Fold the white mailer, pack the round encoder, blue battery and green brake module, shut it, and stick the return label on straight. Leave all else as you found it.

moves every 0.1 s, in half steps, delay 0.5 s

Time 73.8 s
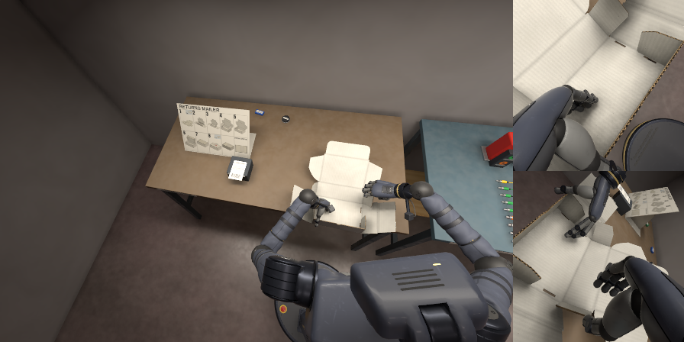C562 R609763344505598519404499528044t515518624i521576625m504576625r487577622l472578609e669719262 L552784326505586450435465433096t515510623i521394624m504394625r487393622l472397603e479750278

R502522508t500511500i500488500m500488500r500488500l500488500
R499508504t500511500i500488500m500488500r500487500l500488500
R497502505t500510500m500490500r500494500l500495500
R495502505t500502500i500495500m500495500r500494500l500495500
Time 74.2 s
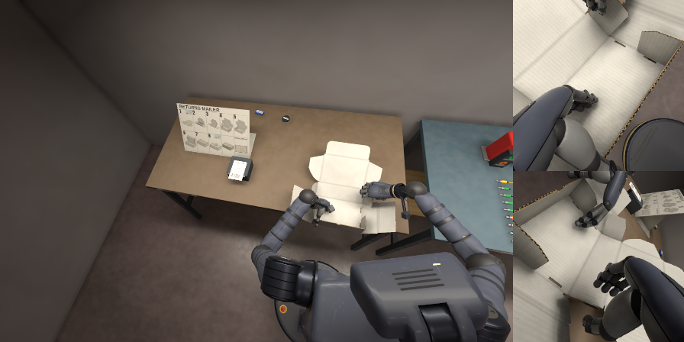C562 R610775347505598520403500524044t515518624i521576625m504576625r487577622l472578609e665722264 L552784326505586450435465433096t515510623i521394624m504394625r487393621l472397603e479750278

R493502505t500502500i500496500m500497500
R491502504i500499500m501500500
R491502504t500507498i500497499m500498499
R491504506t500501500i500499500m500499500
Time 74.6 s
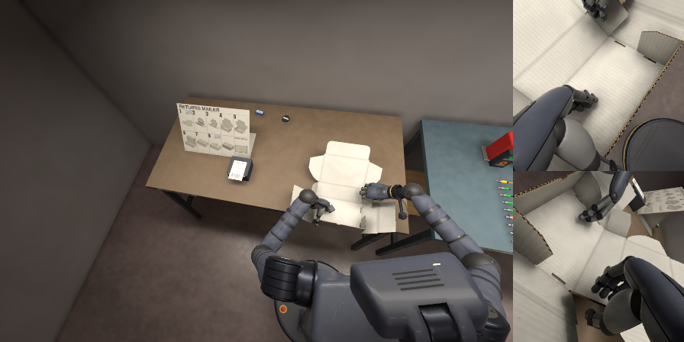C562 R610779348505598520403500524022t515528624i521565625m504565625r487565622l472566609e663724264 L552784326505586450435465433096t515510623i521394624m504394625r487393621l472397603e479750278

Rt500505499i500497499m500499500r500495500l500496500 Lr497500501
Rt501512496i499493498m500497499l500495500
Rt502520493i499489496m500495498r500495499l501495500
Rt503525489i499487495m500493497
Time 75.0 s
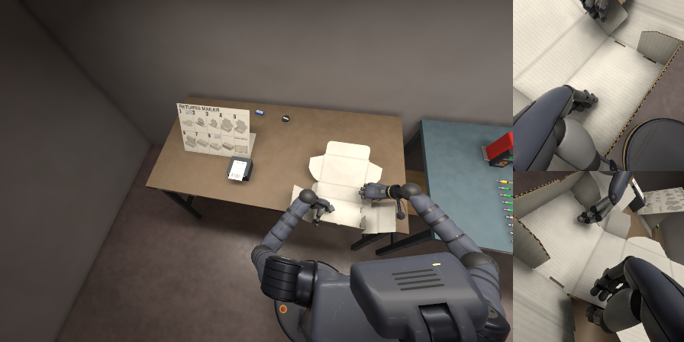C562 R608779348505598520403500524015t515531624i521561625m504561625r487561622l472563609e662725265 L552784326505586450435465433096t516509623i521394624m504394625r487393621l472397603e479750278

Rt504526486i499485493m501493497r501494497
hold
R502502502502500500500t504525487i500482493m501492497l500498500
R499502496512500498500i501481492m500491497
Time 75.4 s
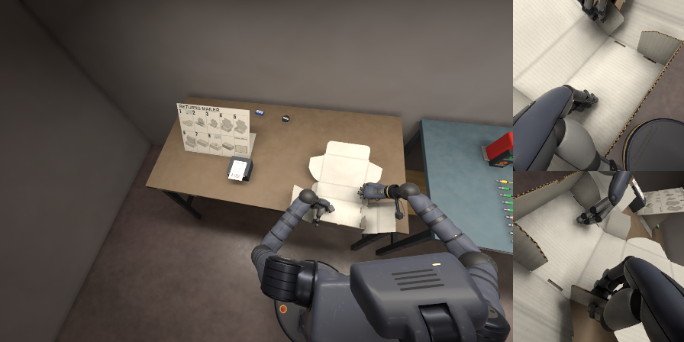C562 R607779348505598520403500524002t516539622i521555624m504558624r487556622l472559609e662725265 L552784326505586450435465433096t516509623i521394624m504394625r487393622l472397603e479750278

R498502488521502494500t504525487l500498500 Lt498496501
R496502482527502493500t504527486i500480491m500491496l500498500
R496506478529500492500
R496508478529500492500t502529484i496482491r500496499 Lr497499500
